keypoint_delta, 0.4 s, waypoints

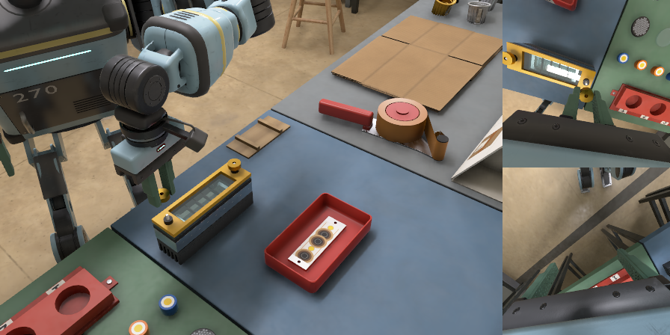R -514 558 633, 0 100 0, 91 0 40, 110. L -178 561 583, 0 100 0, -58 0 -82, 23. Base. Camera 715, -4 66 75, 100 5 0

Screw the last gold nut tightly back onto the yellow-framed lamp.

R500500500 L500515500504501503498501495
